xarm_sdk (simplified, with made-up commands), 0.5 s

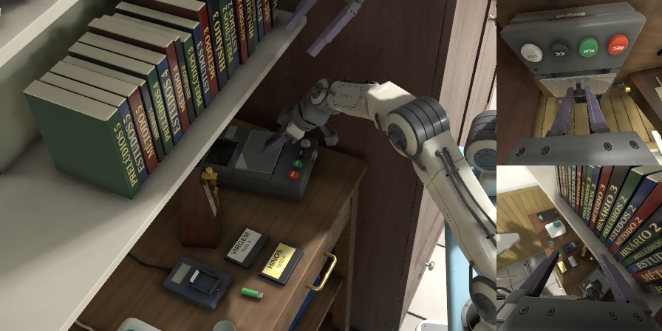R 672 -139 505, 63 44 -64, 57 -82 0, 80. L 775 -253 88, 61 -9 -79, 15 99 0, 22. Camera 545 859 1257, 17 -66 -74, -98 -17 -8
right.set_servo_cartesian([672.5, -138.8, 505.4, -179.6, -50.0, 34.5])
right.set_gripper_position(850)
left.set_servo_cartesian([774.7, -252.7, 87.7, 179.8, 37.9, 171.2])
left.set_gripper_position(230)

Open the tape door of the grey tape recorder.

right.set_servo_cartesian([672.3, -138.6, 505.5, -179.6, -50.0, 34.5])
left.set_servo_cartesian([802.9, -256.7, 124.3, 179.8, 38.1, 171.2])
left.set_gripper_position(191)
